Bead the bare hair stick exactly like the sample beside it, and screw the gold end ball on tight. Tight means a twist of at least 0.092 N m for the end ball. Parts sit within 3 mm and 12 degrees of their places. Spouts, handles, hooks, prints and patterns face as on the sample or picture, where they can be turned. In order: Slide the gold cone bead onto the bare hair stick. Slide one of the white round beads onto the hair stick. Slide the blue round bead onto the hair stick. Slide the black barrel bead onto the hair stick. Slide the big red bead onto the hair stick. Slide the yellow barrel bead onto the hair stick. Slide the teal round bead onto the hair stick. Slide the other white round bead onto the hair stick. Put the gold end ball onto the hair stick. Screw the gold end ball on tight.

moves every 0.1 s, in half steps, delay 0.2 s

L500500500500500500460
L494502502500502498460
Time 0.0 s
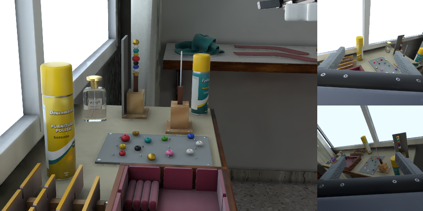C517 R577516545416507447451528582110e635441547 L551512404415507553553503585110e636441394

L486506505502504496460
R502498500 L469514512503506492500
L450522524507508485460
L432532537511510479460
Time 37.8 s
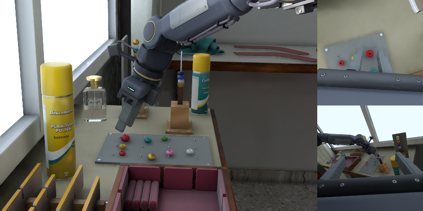C517 R577516546416507447451528582110e635440546 L483584481462591515538500593031e551496420

L502504498
L502512498
L502520498
L500524500
L500522498
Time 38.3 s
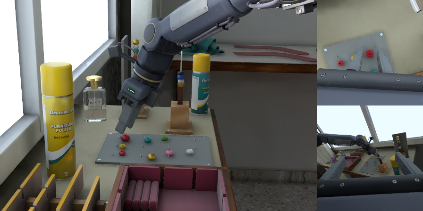C517 R577516546416507447451528582110e635440547 L483586482462591515538500592031e551497420

L502516498
L502506498
hold
hold
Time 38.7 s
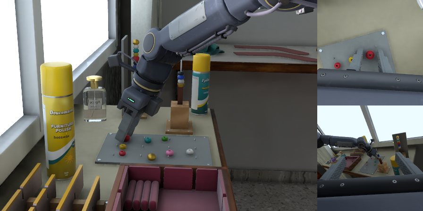C517 R577516546416507447451528582110e635440547 L483590482462591515538500592031e550499421

L502498500502498500469
hold
L502498498500500500500
hold
hold
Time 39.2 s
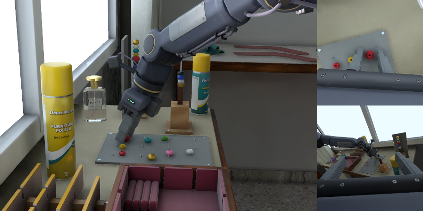C517 R577516546416507447451528582110e635440547 L483590482462591515537500593025e550499421

hold
L502494500
L502484500
L506464502
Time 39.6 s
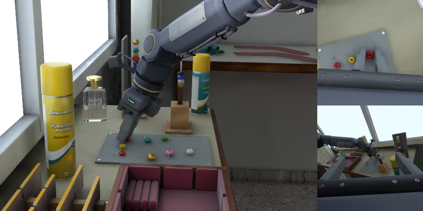C517 R577516546416507447451528582110e635440547 L483590482462591515538500593019e550499421

L514442503
L529426510500502500500
L541410517500504500500
L552406522500504500500e530430496
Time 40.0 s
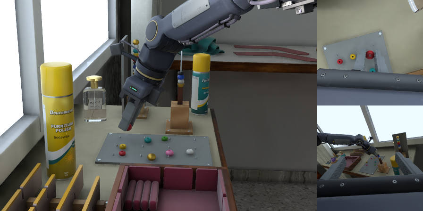C517 R577516546416507447451528582110e635440547 L486579483462591516538500593019e553492419

L556404526500504500500e534430498
L558408528500504498500e534440500
L558408532500504498500
L561412538500506500500
